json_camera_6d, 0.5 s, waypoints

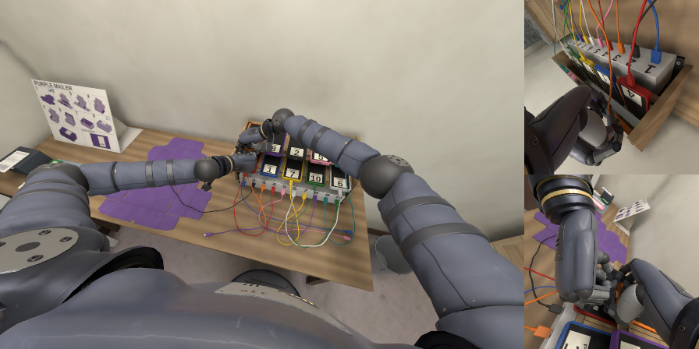R -57 -81 702, -10 55 83, -95 -31 9, 1, tips 17 35 107, 19 57 109, 6 45 63, -10 43 56, -22 42 51. L -56 -82 693, 11 -63 77, -88 -42 -22, 0, tips 18 -41 104, 19 -51 106, 7 -45 63, -10 -43 56, -22 -42 51. Base. Head 14 55. Camera 690, 0 -57 -82
{"right": {"position": [-0.057, -0.081, 0.702], "rotation": [-0.309, 0.777, -0.549, -0.945, -0.314, 0.087], "gripper": 0.001, "thumb": [0.017, 0.035, 0.107], "index": [0.019, 0.057, 0.109], "middle": [0.006, 0.045, 0.063], "ring": [-0.010, 0.043, 0.056], "little": [-0.022, 0.042, 0.051]}, "left": {"position": [-0.056, -0.082, 0.693], "rotation": [-0.462, 0.656, 0.596, -0.880, -0.421, -0.218], "gripper": 0.000, "thumb": [0.018, -0.041, 0.104], "index": [0.019, -0.051, 0.106], "middle": [0.007, -0.045, 0.063], "ring": [-0.010, -0.043, 0.056], "little": [-0.022, -0.042, 0.051]}, "base": [0.000, 0.000, 0.000], "head": [0.241, 0.960]}

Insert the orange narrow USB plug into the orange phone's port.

{"right": {"position": [-0.056, -0.083, 0.704], "rotation": [-0.309, 0.775, -0.551, -0.945, -0.314, 0.088], "gripper": 0.000, "thumb": [0.020, 0.056, 0.093], "index": [0.023, 0.036, 0.092], "middle": [0.006, 0.045, 0.063], "ring": [-0.010, 0.043, 0.056], "little": [-0.022, 0.042, 0.051]}, "left": {"position": [-0.056, -0.093, 0.702], "rotation": [-0.462, 0.651, 0.602, -0.880, -0.419, -0.222], "gripper": 0.000, "thumb": [0.020, -0.060, 0.093], "index": [0.023, -0.033, 0.093], "middle": [0.007, -0.045, 0.063], "ring": [-0.010, -0.043, 0.056], "little": [-0.021, -0.042, 0.051]}, "base": [0.000, 0.000, 0.000], "head": [0.243, 0.959]}
